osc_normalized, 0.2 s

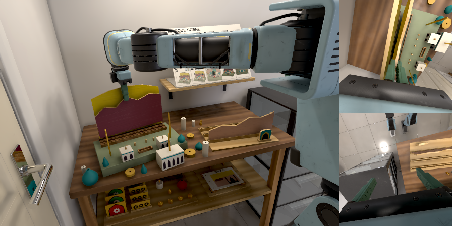R 341 -132 279, 0 0 -100, 0 100 0, 110. L 507 596 224, 2 -2 -100, -98 -17 -2, 6. Base. Camera -337 633 513, 88 -23 -41, -28 -96 -5

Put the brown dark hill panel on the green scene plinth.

[0.000, 0.000, 0.000, 0.000, 0.000, 0.000, -1.00, 0.009, 0.000, -0.003, 0.000, 0.000, 0.000, 1.00, 0.000, 0.000, 0.000]
